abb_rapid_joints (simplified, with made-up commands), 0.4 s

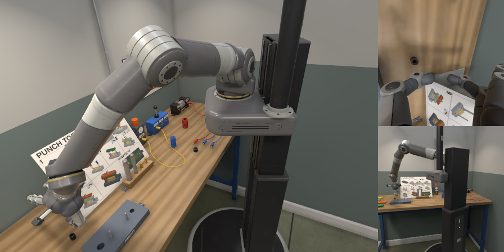R joints -61 69 -33 85 0 23 62, 660 323 73, 46 -19 -87, 80 -32 50, 27, tips 0 -26 158, 30 123 159, 0 24 160, -30 125 156. Torso joints 960. Base. Camera 142 784 693, 11 -86 -50, -99 -9 -6
MoveAbsJ [-61.2,69.2,-32.8,85.3,-0.5,22.6,62.3], v10, fine, tool0;
g_MoveTo 26.5;
Set_thumb [0.0,-25.9,158.1];
Set_index [30.3,123.0,158.6];
Set_middle [0.0,24.0,159.9];
Set_ring [-30.3,125.5,156.3];
Set_torso [959.7];
Set_base [0.0,0.0,0.0];

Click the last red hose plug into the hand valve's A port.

MoveAbsJ [-61.1,67.9,-31.9,85.9,-0.9,22.6,61.1], v30, fine, tool0;
g_MoveTo 26.2;
Set_thumb [0.0,-26.4,158.3];
Set_index [30.3,124.8,156.9];
Set_middle [0.0,23.7,159.8];
Set_ring [-30.3,124.5,156.3];
